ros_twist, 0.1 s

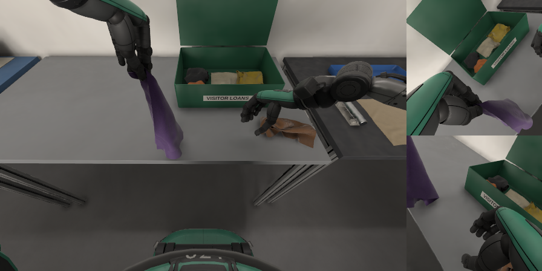R 430 -140 131, -18 31 -94, 87 49 0, 40, tips 15 19 124, 21 74 125, 4 74 126, -13 75 122, -27 77 109. L 416 118 305, -5 2 -100, -95 30 5, 0, tips 16 -41 125, 21 -52 126, 4 -49 126, -13 -47 122, -28 -49 110. Base. Head 0 46. Camera 139 0 473, 59 0 -81, 0 -100 0

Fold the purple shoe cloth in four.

right_twist: {linear: {x: 0.000, y: 0.000, z: 0.000}, angular: {x: 0.00, y: 0.00, z: 0.00}}
right_gripper: {position: 0.040}
right_thumb: {thumb_x: 0.000, thumb_y: 0.000, thumb_z: 0.000}
right_index: {index_x: 0.000, index_y: 0.000, index_z: 0.000}
right_middle: {middle_x: 0.000, middle_y: 0.000, middle_z: 0.000}
right_ring: {ring_x: 0.000, ring_y: 0.000, ring_z: 0.000}
right_little: {little_x: 0.000, little_y: 0.000, little_z: 0.000}
left_twist: {linear: {x: 0.000, y: 0.000, z: 0.000}, angular: {x: 0.00, y: 0.00, z: 0.00}}
left_gripper: {position: 0.000}
left_thumb: {thumb_x: 0.000, thumb_y: 0.000, thumb_z: 0.000}
left_index: {index_x: 0.000, index_y: 0.000, index_z: 0.000}
left_middle: {middle_x: 0.000, middle_y: 0.000, middle_z: 0.000}
left_ring: {ring_x: 0.000, ring_y: 0.000, ring_z: 0.000}
left_little: {little_x: 0.000, little_y: 0.000, little_z: 0.000}
cmd_vel: {linear: {x: 0.000, y: 0.000}, angular: {z: 0.00}}
head: {pan: 0.00, tilt: 0.00}
